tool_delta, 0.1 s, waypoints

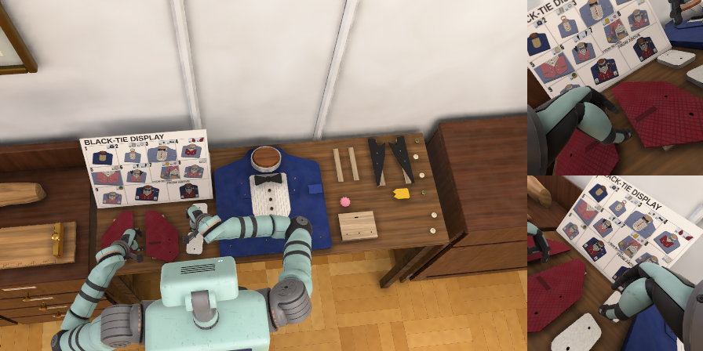R -194 1788 611, -28 96 -6, -30 -3 95, 21, tips 13 16 104, 13 62 105, 5 36 62. L -369 1864 564, 32 94 6, 11 2 -99, 20, tips 13 -17 105, 13 -62 105, 5 -36 63. Base. Camera 2761, 3 91 40, 100 -3 0

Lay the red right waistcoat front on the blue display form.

R511490532500500502499t500501500i500500500m500500500 L501500500500500500501t500500500i500500500m500500500 B500500500
